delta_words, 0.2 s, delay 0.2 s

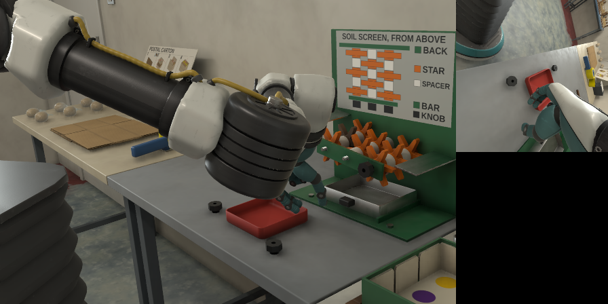R 119 395 912, 43 90 11, -80 32 51, 40, tips 15 19 124, 24 74 125, 6 75 125, -10 40 66, -21 39 60. Base. Camera 480, -2 30 95, 100 8 0

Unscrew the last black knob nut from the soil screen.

R right 45 up 17 away 19 tipaway 8 ccw 4 tipright 26t500500500i500501500m500501500r500500500l500500500 B500500500
